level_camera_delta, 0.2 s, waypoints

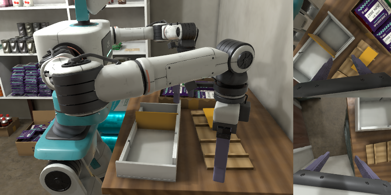R 170 392 496, 0 100 0, 36 0 93, 104. L 138 414 934, -1 100 -1, 73 1 68, 78. Base. Camera 560, -1 40 91, 100 3 0

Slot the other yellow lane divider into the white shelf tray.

R500500500500500500500 L563505507500538498516 B500500500
